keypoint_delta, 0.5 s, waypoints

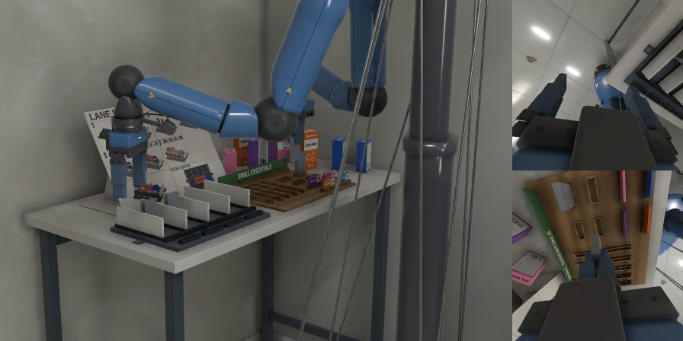R 119 502 2318, -2 100 2, 78 2 -63, 11. L -270 465 1663, 0 100 0, 26 0 97, 94. Base. Camera 640, 0 25 97, 100 0 0

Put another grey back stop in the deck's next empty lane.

R379456351490498498482500505 L500500500 B500500500
